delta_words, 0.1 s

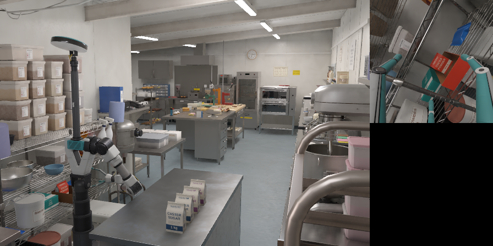R -804 977 2930, -92 13 36, 11 99 -6, 175, tips 0 -96 199, 83 48 199, -83 48 200. Base. Camera 1199, 0 16 99, 100 0 0

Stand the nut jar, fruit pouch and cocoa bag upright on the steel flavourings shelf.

R left 13 down 33 away 7 tipaway 1 ccw 1 tipleft 1i500500500m500500500 B500500500
